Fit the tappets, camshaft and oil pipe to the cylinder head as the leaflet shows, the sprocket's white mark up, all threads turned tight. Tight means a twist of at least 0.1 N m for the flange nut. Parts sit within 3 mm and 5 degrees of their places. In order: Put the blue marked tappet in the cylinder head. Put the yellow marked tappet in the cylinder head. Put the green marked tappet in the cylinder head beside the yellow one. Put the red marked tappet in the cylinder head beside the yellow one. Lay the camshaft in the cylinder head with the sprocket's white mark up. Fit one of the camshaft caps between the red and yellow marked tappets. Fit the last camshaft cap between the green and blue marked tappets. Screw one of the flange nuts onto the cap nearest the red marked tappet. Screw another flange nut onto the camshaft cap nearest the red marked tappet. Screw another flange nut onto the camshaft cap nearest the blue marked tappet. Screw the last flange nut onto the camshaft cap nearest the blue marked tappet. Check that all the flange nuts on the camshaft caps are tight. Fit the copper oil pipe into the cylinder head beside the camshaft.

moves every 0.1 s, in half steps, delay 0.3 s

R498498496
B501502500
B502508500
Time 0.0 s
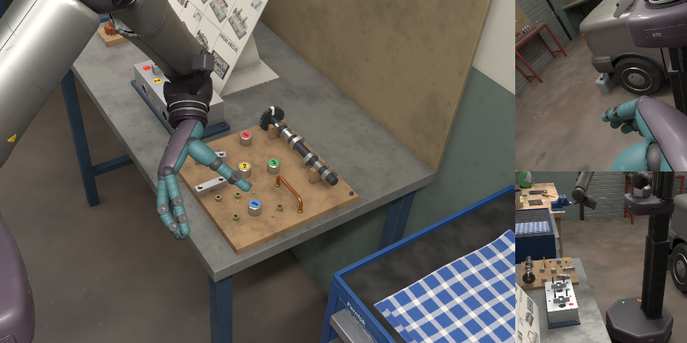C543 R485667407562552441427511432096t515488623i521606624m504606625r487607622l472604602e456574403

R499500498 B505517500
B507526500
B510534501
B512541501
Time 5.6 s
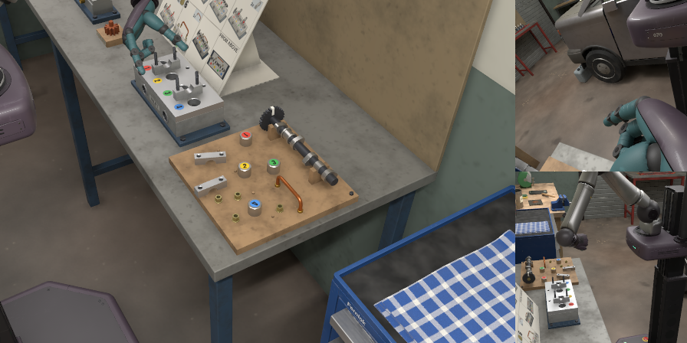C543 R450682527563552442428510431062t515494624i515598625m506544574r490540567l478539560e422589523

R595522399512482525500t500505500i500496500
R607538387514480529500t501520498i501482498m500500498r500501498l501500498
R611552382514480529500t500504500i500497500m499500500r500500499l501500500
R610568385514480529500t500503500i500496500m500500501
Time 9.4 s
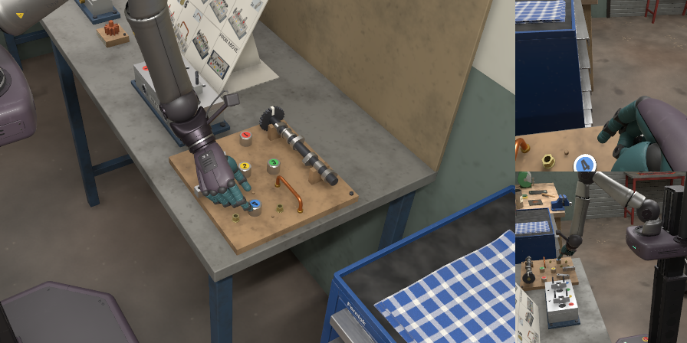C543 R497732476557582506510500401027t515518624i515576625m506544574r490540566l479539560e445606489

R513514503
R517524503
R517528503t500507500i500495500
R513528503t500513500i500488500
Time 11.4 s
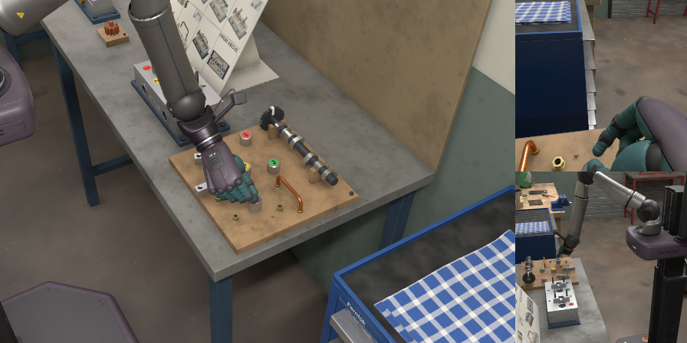C543 R500731477557582506510500401000t516541620i518553621m506544565r491541558l479541552e445606490

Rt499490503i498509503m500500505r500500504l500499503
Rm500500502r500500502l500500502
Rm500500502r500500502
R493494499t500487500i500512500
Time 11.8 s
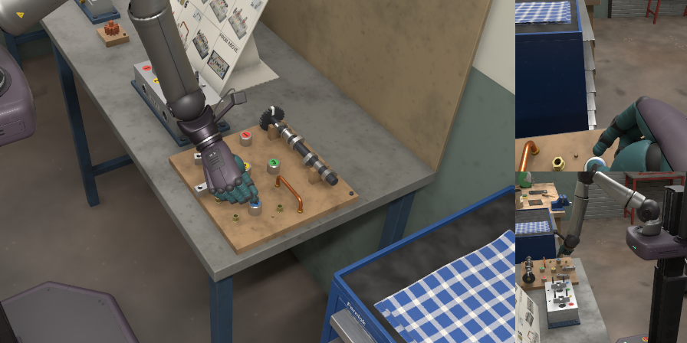C543 R500731477557582506510500401000t515536623i516559624m507543571r490540564l479539558e445606490

R486486498t500486500i500513500
R479486497
R479500497
R483510497
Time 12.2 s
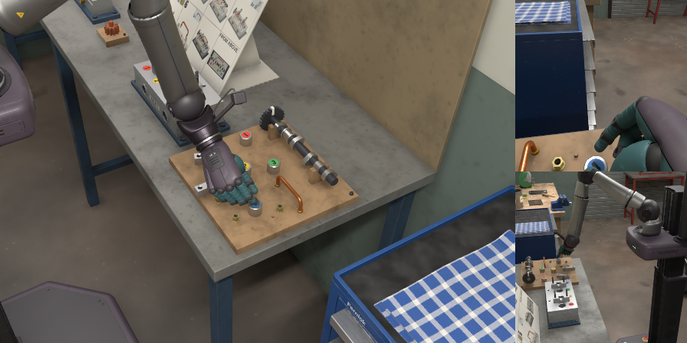C543 R500731477557582506510500401011t515528624i515566625m507543574r490540566l479539559e445606490

hold
hold
hold
hold
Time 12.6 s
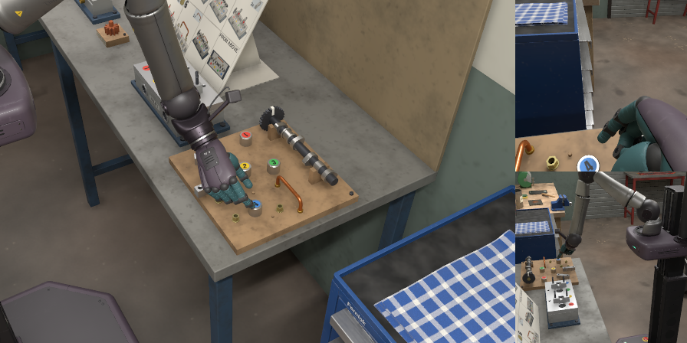C543 R497731476557582506510500401027t515517624i515576625m507543574r490540566l479539560e444605490

R504510500
R513520500
R516528501
R515532499t501507500i500494500
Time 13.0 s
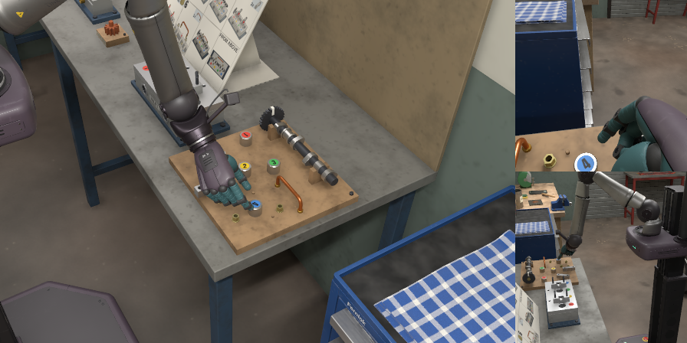C543 R497732476557582506510500401028t515517624i515576625m507543574r490540566l479539560e445606490

R511530499t500513500i500488500
R508528498t500509500i500491500
R504518500t500506499i500495499r500500499
Rt501512497i502489497m500500497r500500497l500500498
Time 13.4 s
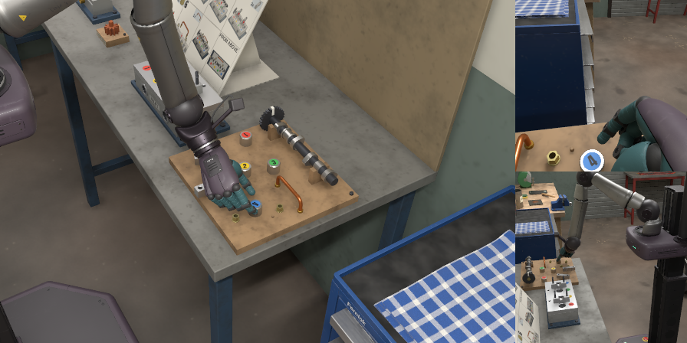C543 R499736476557582506510500401022t515521624i515573626m507543574r490540566l479539560e447610490

R500504500t502519494i503482494l501500497
Rt502519494m500500497r500500497
Rt501519494i502481494m500500497r500500497l501501497
R499498498m500500497r500500497
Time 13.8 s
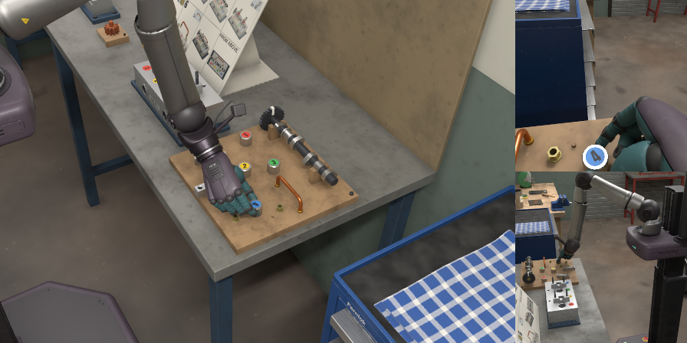C543 R500739476557582506510500401013t515527624i516567625m507543572r490540564l478539558e448613490

R499484498m500500497r500500497l500500498
R499470498m500500497r500501497l500500498
R500456500
R498454501m500500497r500501498l500501498
R497466499
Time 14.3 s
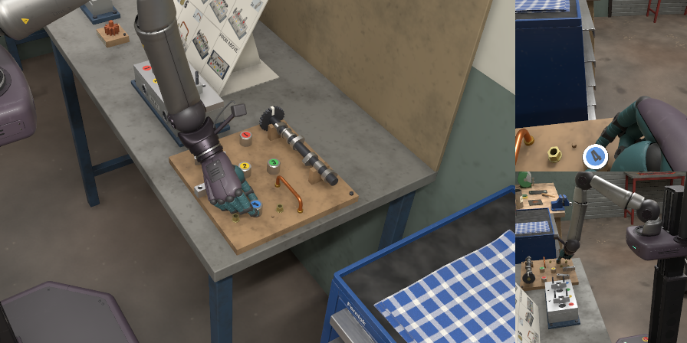C543 R500739476557582506510500401012t515528624i515566625m507544568r490540561l479540555e448613490

R497480499
Rm500501498r499501499l500501499
hold
hold
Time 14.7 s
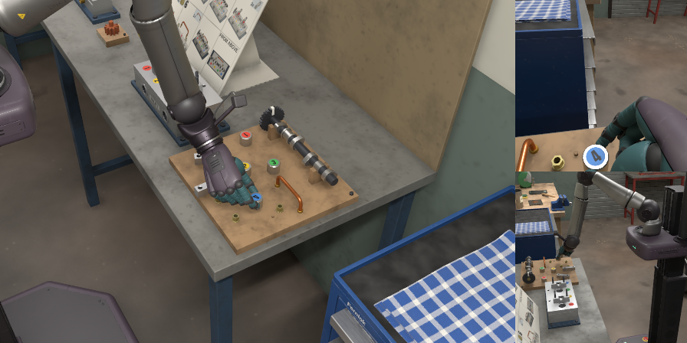C543 R500732476557582506510500401012t515528624i515566625m507544564r490541558l479541552e446607490

R493486508500488500500m500501500r500501499
R487472518500476500500
R475464544500458500500
R461462571500444500500
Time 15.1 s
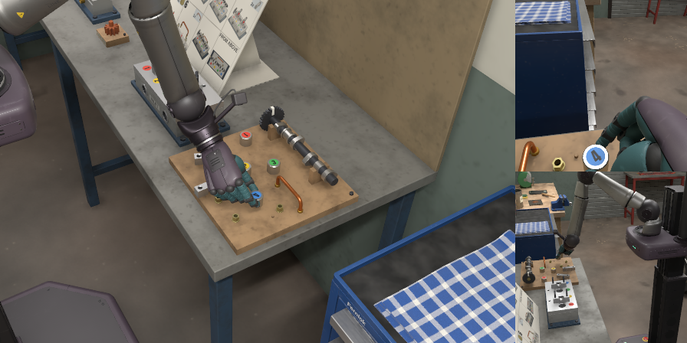C543 R500732476557582506510500401013t515528624i515566625m507544563r490542557l478541552e445607490

R448466597500432500500
R439472615500424500500
R434478627502422499500e483476493
R431482635502420499500e488482495
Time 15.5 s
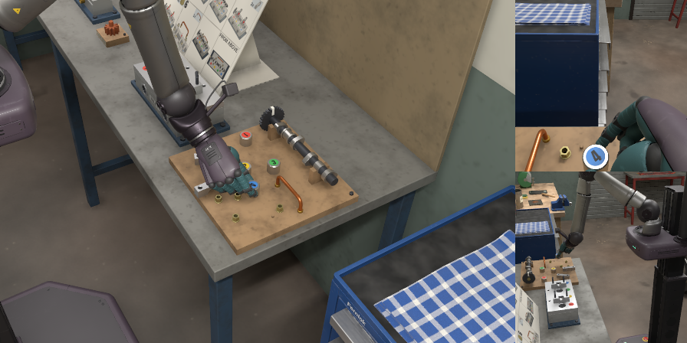C543 R499728480556582513523500403013t515528624i515567625m507545563r490542556l478542551e442602490

R432484637502420499500e491488496
R431486639502420499500
R431488639500420500500
R432488641500420500500
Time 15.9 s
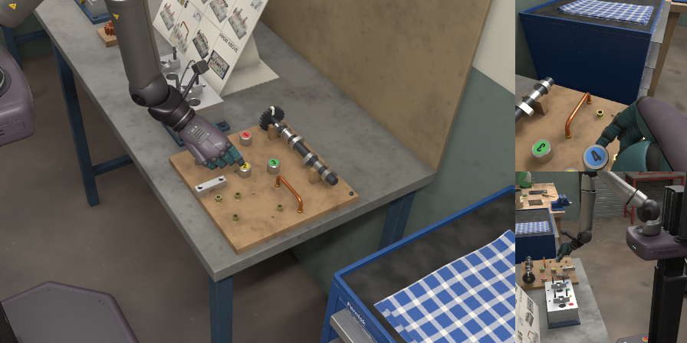C543 R488724501545582535562500422013t515528624i515567625m507545563r490542556l478542551e439597490

R433488638500420500500
R434490638502420499500
R437494630502422499500
R443500615502428499500
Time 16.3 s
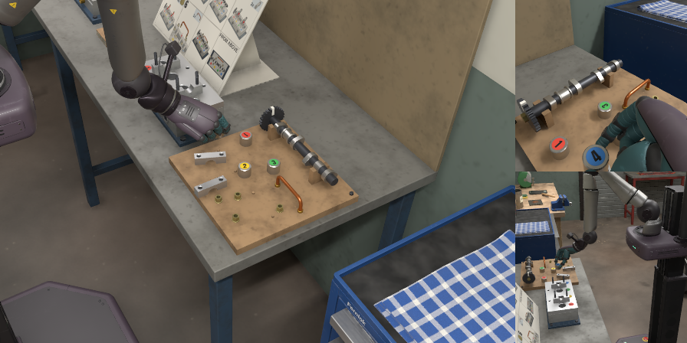C543 R477722523526582550589500454013t515528624i515567625m507545563r490542556l478542551e438595491

R458506590500442500500
R470510562500456500500
R482508536501472502500
hold
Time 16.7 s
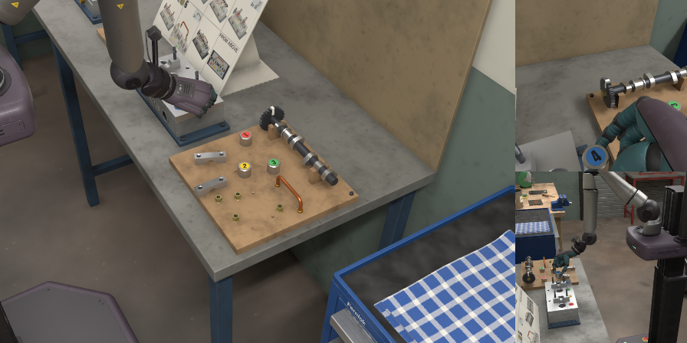C543 R467721544504582557600500494013t515528624i515566625m507545563r490542556l478542551e438596493

hold
R498500501
hold
hold
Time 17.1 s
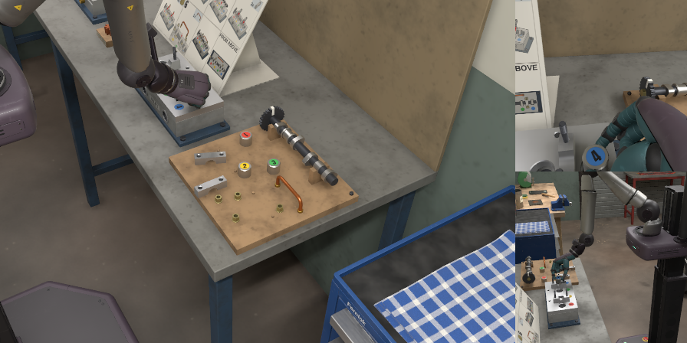C543 R463722552493582557599500513013t515528624i515567625m507545563r490542556l478542551e440598492

hold
R502502499
R503506501
R503510501
R501514502
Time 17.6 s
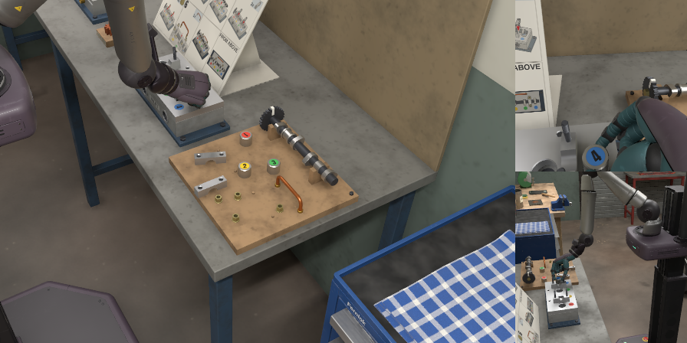C543 R463723552492582557599500514013t515528624i515567625m507545563r490542556l478542551e440598492

R500516500
R499518498
R499514498
R499510498t501514496i502486496
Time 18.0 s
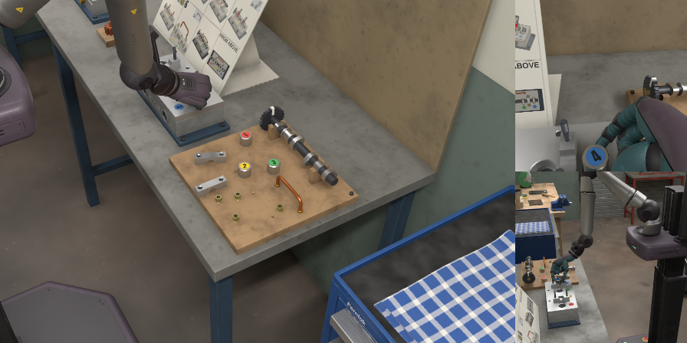C543 R463724552492582557599500514013t515528624i515567625m507545563r490542556l478542551e441599492

Rt500505499i501495499
Rt500499500i500501500
R497500499t500497500i500503500
Rt500496500i500504500
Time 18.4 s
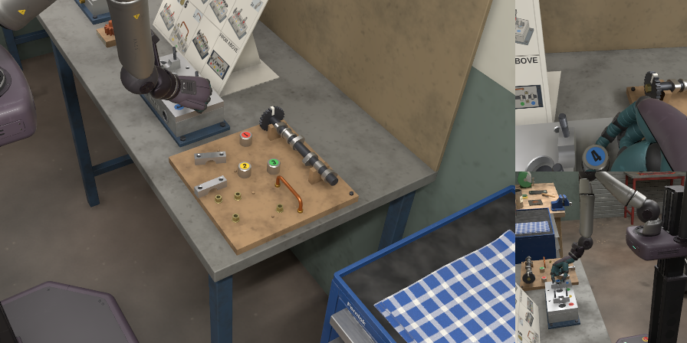C543 R463727552492582557599500514013t515528624i515567625m507545563r490542556l478542551e442602492

hold
Rt500497500
hold
Ri500501500
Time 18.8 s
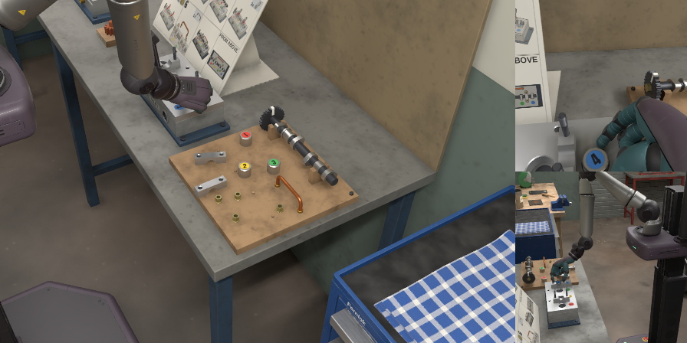C543 R463727552492582557599500514018t515525624i515570625m507545563r490542556l478542551e442602493

hold
Rt499499500
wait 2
R501484497
R505470488497502499500t499494500i499505500m500499503r500499502l500499501
R523468462495504498500i500504500m500499506r500497503l500499504
R543478429492506497500t500496500m500500506r500499506l500499503
R562494400490508498500m499500506r500499504l501499505
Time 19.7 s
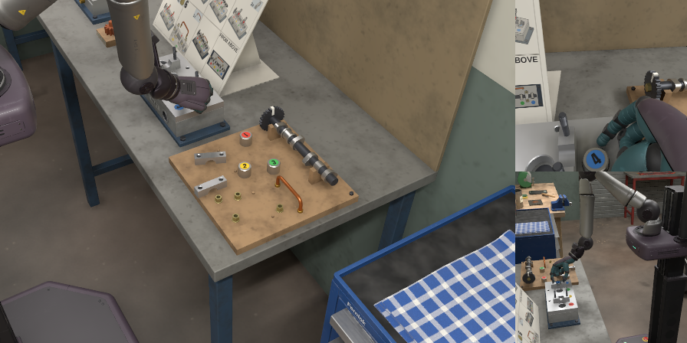C543 R463727552492582557599500514021t515522624i515572625m507545563r490542556l478542551e442602493

R574504383488510499500m499499505l501499504
R576510375487512500500m500499504r500500502l501499504
R577512372487512500500m500500502r500500502l500500502
R576516370486510498500m500500501r500500502
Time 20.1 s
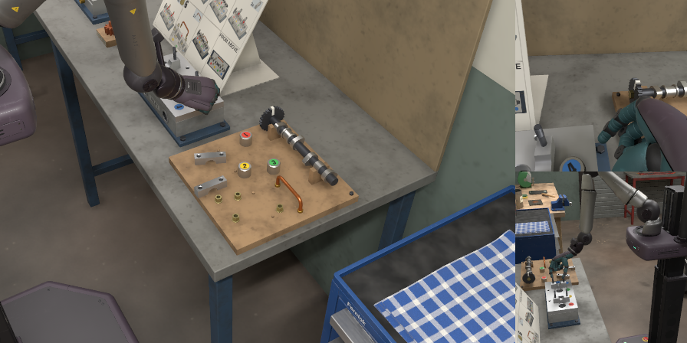C543 R467723547494583555599500512028t514517624i515576625m507545569r490540561l478540555e440597487

R577518372486510498500m500500501r500500502l500500501
R575520378486510498500r500500502
R570522389488510499500
R553522413489508501500
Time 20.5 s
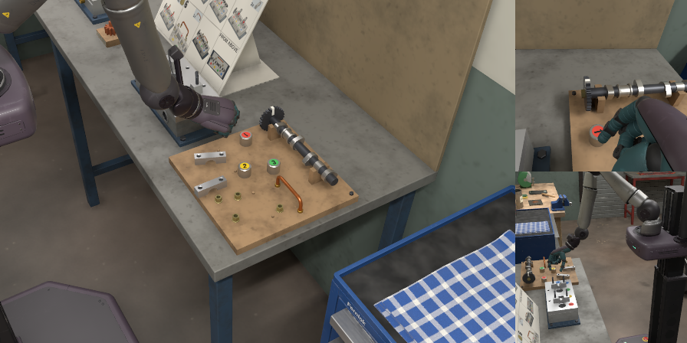C543 R479725528497587549600500506028t514517624i515576625m506544573r490540564l478539559e439597476

R536522437491506500500
R521516465
R509510482
hold
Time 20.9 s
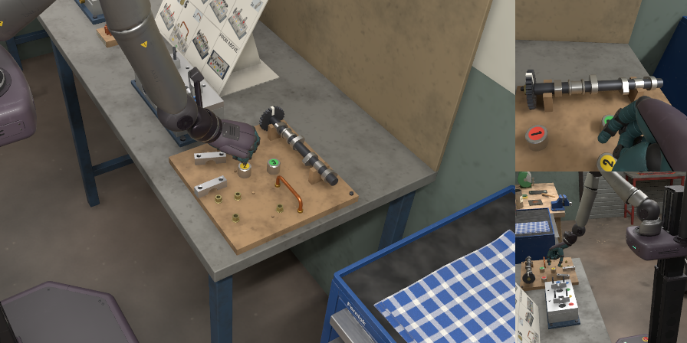C543 R492729508500590543600500500028t514517624i515576625m506543574r490540566l478539560e439601467

hold
hold
hold
hold
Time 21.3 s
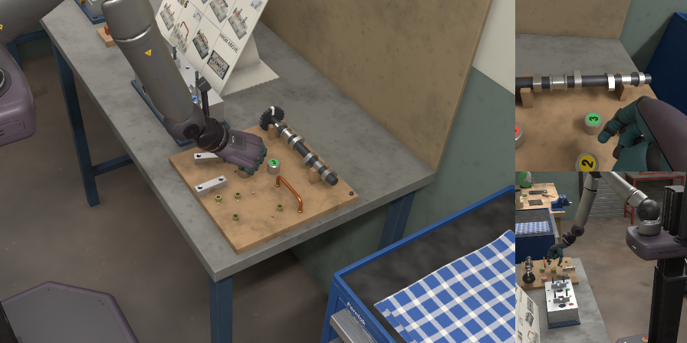C543 R495731503500591541600500499028t514517624i515576625m506543574r490540566l478539560e440602465

hold
R496498502
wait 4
R500508504
R499520507
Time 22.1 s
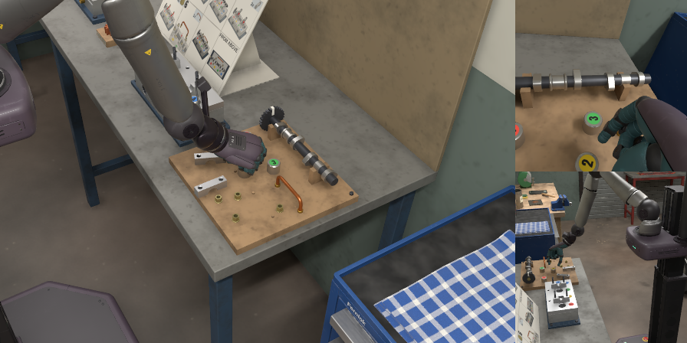C543 R495731503500591540600500499028t514517624i515576625m506543574r490540566l478539560e440602466

R500530509
R500532509t501506500i500495500
R500530509t501512500i500489500
R499526507i500489500
R497520504t500500501i500499500
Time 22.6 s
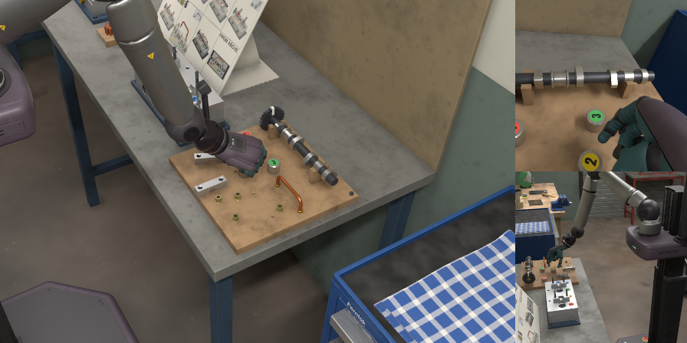C543 R495734504500591540600500499027t514517624i515576625m506543574r490540566l478539560e442604467

Rt500505499i501493498m500500499r500500499l501500499
Rt501514496i502486496m500500497r500500497l501500497
Rt502519494i503482494
Rm500500497r500500497l501500497
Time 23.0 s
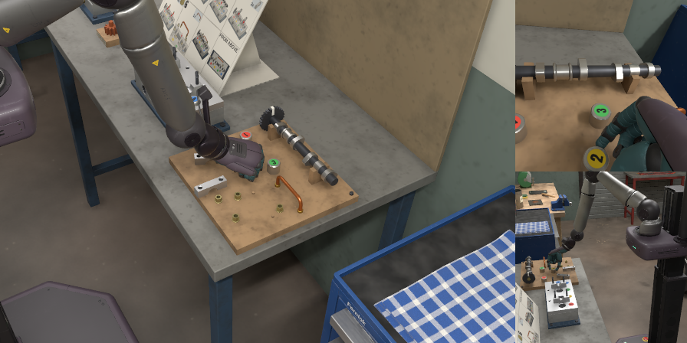C543 R495738505500591540600500499016t515525625i515568625m506543574r490540566l478539560e444608468

R497496499t501518495i502482495m500500497r500500497
R498482501i502482495m500500497l500500498
R497466499m500500497r500500497l500500498
R498456501
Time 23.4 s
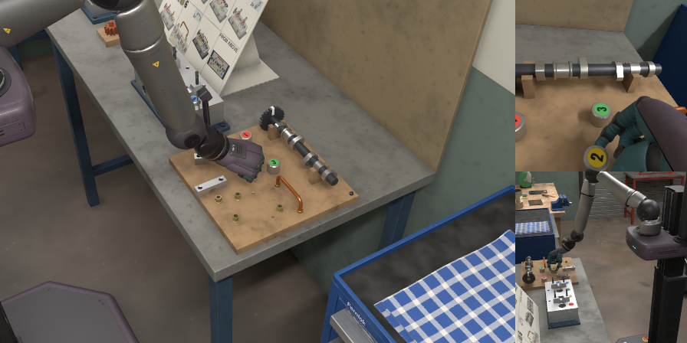C543 R495738505500591540600500499013t515527624i516566625m506544571r490540562l479539556e444609468

R497454499t502518495m500500497r500501497l500501498
R497468499
Rm500500497l500501498
R498490501
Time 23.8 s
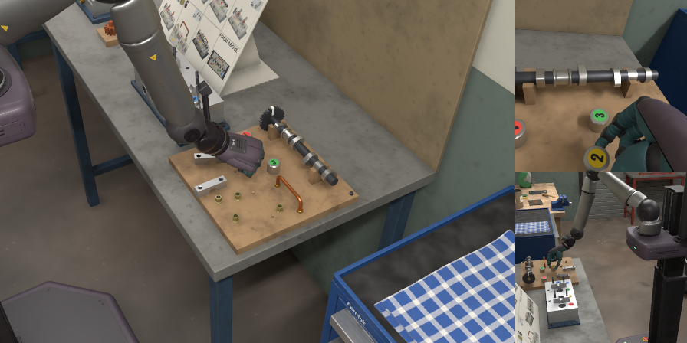C543 R495734505500591540600500499013t515527624i515566625m506544567r490540559l479539554e443606468

Rm500501498r500501499l500501499
hold
hold
R488488512t503518495r499501499l500501499
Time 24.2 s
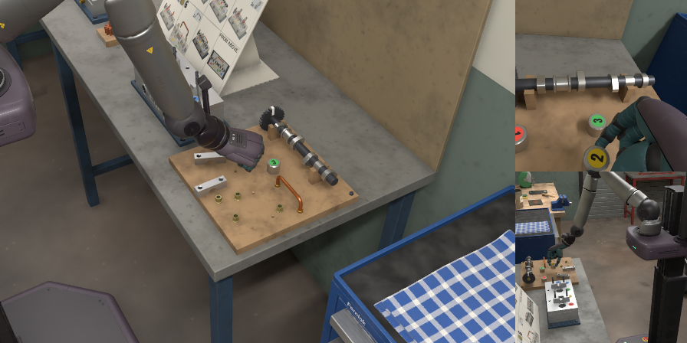C543 R495731505500591540600500499013t515527624i515566625m507544564r490541557l478541552e441603467

R478476529
R460460558502498499500
R443450584502496499500
R430442606
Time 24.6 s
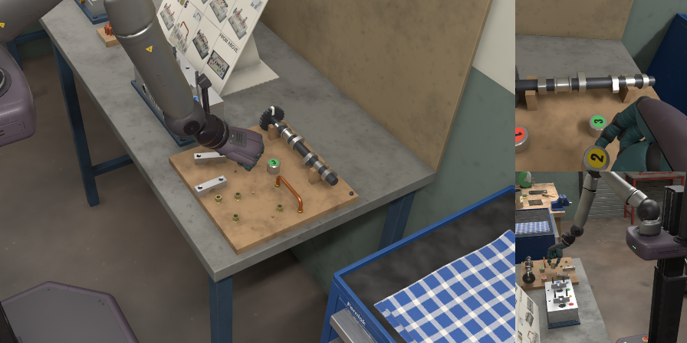C543 R494730506500591540600500499013t515527624i515566625m507545563r490542556l478542551e440602468

R421438620500494500500
R417438626499494498500
R416438627499494498500
R414440628502494499500
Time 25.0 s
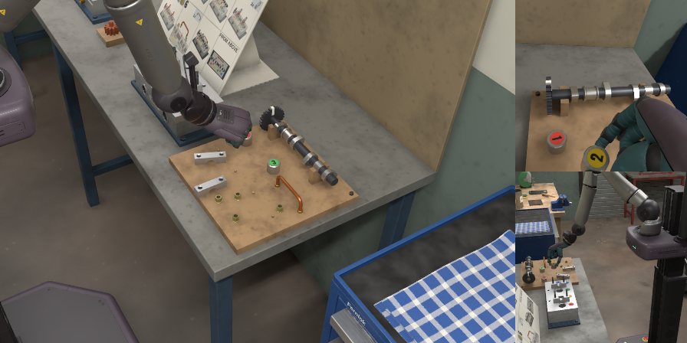C543 R486723519500591541600500501013t516527624i515566625m507545563r490542556l478542551e437595477

R414440628502494499500
R414440628502494499500
R414442628500494500500
R413450630500494500500
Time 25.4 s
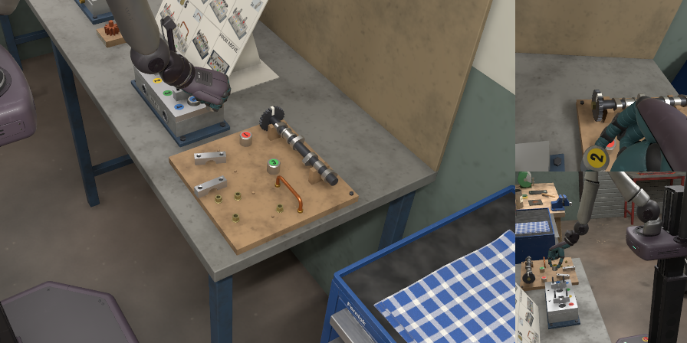C543 R474714538499591541600499504013t516527624i515566625m507545563r490542556l478542551e429585494

R411462631500494500500
R413492630502492499500
R419526621502492499500
R435566595502492499500
